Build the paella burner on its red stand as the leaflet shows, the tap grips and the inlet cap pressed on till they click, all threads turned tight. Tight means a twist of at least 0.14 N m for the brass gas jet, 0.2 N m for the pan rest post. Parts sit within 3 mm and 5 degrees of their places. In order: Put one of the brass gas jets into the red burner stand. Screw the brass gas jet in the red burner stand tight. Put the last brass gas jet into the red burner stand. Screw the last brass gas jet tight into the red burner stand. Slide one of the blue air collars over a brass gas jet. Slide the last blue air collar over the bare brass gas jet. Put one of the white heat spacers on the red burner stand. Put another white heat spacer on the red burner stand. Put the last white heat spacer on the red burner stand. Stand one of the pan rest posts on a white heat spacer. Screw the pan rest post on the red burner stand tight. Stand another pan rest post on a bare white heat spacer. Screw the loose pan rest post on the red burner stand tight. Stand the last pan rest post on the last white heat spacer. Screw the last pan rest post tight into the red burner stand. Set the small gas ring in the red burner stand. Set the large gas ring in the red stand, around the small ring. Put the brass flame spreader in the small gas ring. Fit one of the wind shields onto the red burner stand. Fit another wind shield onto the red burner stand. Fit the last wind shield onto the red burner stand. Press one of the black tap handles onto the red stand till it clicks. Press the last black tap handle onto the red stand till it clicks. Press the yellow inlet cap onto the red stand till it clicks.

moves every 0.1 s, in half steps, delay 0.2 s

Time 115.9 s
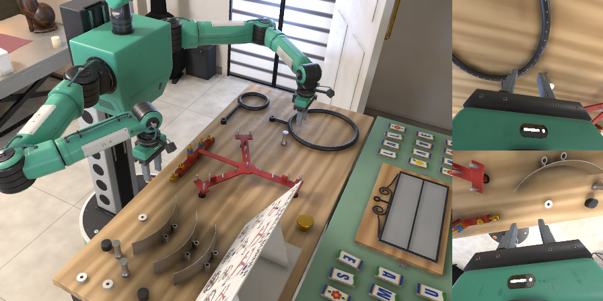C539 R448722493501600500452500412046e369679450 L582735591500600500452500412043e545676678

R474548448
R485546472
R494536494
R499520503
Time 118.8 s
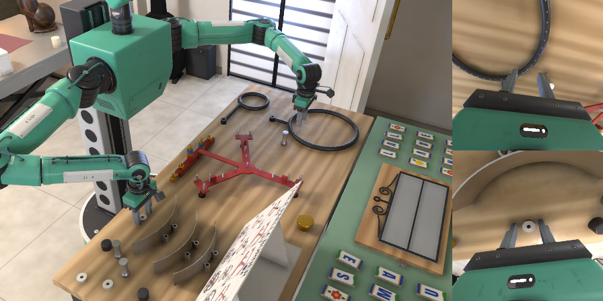C539 R441754478500600500452500412046e354681455 L582735591500600500452500412043e545676678

R499498503500500500474
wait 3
R498498501
hold
hold
R498472501
R499444503
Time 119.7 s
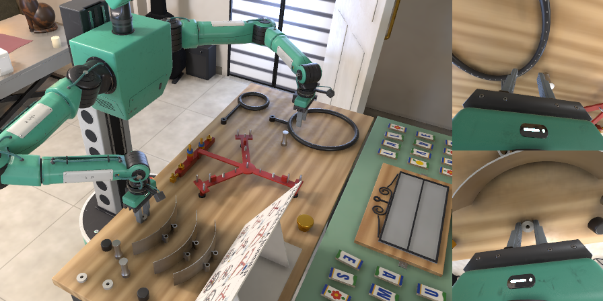C539 R441754478500600500452500412025e354681455 L582735591500600500452500412043e545676678

R499418503
R505406504
R524410523
R546426543e575504475
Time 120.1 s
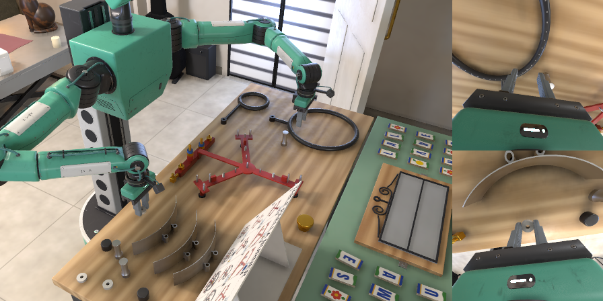C539 R441743479500600500452500412025e352679455 L582735591500600500452500412043e545676678

R565450560
R577470570
R580488575
R578494576499500498500
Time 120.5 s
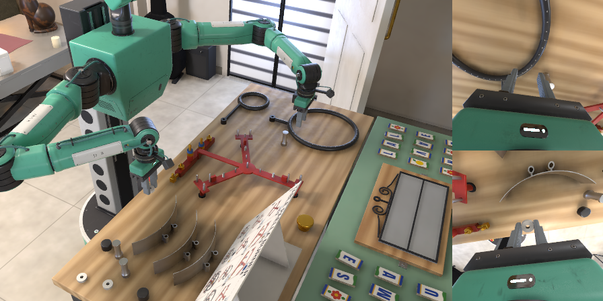C539 R453727489500600500452500412025e373680450 L582735591500600500452500412043e545676678

R578496576
R580498575e632506512
R579498573e624504519
R577498574
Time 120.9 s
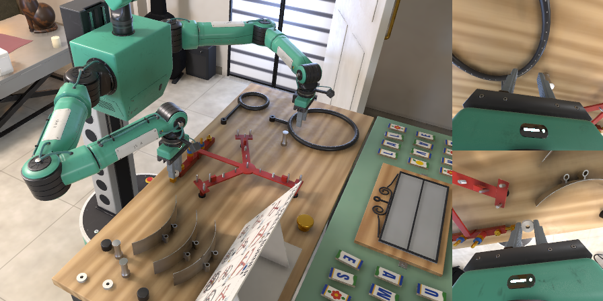C539 R468726503500600500452500412025e395683449 L582735591500600500452500412043e545676678

R577498574
R577498574499500498500
R577498574
R577500574
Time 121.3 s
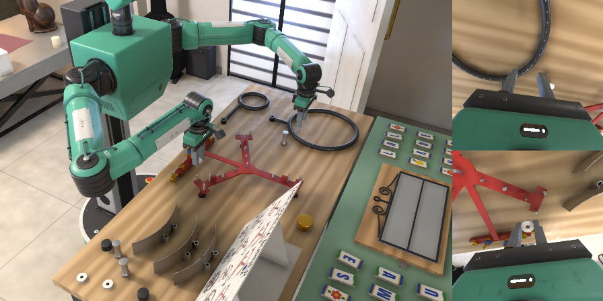C539 R486726519500600500452500412025e422684455 L582735591500600500452500412043e545676678

R577500574
R578500572e589494563
R578502572
R575508571
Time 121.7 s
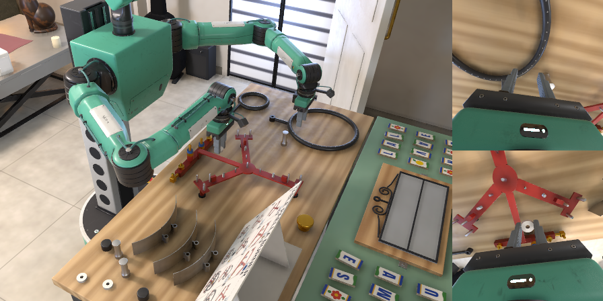C539 R506726538499600500452500412025e450685471 L582735591500600500452500412043e545676678

R569518565
R559528554499500498500
R535536531
R513536511
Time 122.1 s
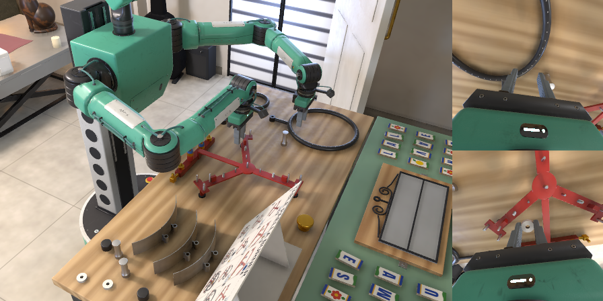C539 R521728551499600500452500412025e462685482 L582735591500600500452500412043e545676679

R500522500
hold
hold
hold
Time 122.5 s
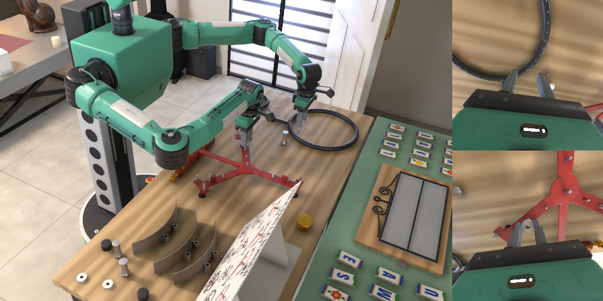C539 R526735556500600500452500412025e466689487 L582735591500600500452500412043e545676678

hold
hold
R495498496
R495498496
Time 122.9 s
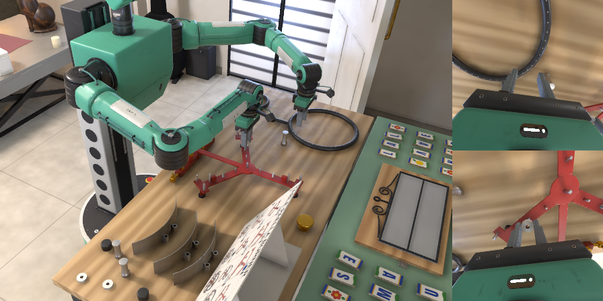C539 R526735556500600500452500412025e466689487 L582735591500600500452500412043e545676679

hold
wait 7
R499500498
R499502498
R500504500
